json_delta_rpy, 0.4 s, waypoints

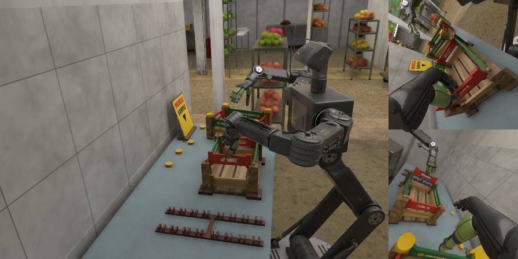R 280 -365 276, 30 28 -91, 67 62 41, 96, tips 15 -12 123, 21 106 124, 4 106 125, -13 107 122, -28 104 102. L 430 93 197, 28 -9 -96, 36 93 2, 4, tips 15 -36 124, 24 -55 125, 7 -54 125, -10 -42 56, -22 -42 51. Base. Camera 618 1231 804, -3 -92 -39, -100 7 -7

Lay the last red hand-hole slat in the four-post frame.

{"right": {"position": {"x": 0.1, "y": 0.2, "z": 0.0}}, "left": {"position": {"x": 1.7, "y": 0.1, "z": -3.0}, "rotation": {"roll": 0.5, "pitch": 1.2, "yaw": 0.4}, "grip": 0.01, "thumb": {"thumb_x": 0.5, "thumb_y": -15.2, "thumb_z": -5.1}, "index": {"index_x": -1.9, "index_y": 7.2, "index_z": -2.8}, "middle": {"middle_x": -1.0, "middle_y": 10.0, "middle_z": -5.0}, "ring": {"ring_x": -0.1, "ring_y": -0.2, "ring_z": -0.1}, "little": {"little_x": 0.7, "little_y": 1.0, "little_z": 0.7}}, "base": {"forward": 0.1, "left": 0.2, "turn_left": 0.0}}
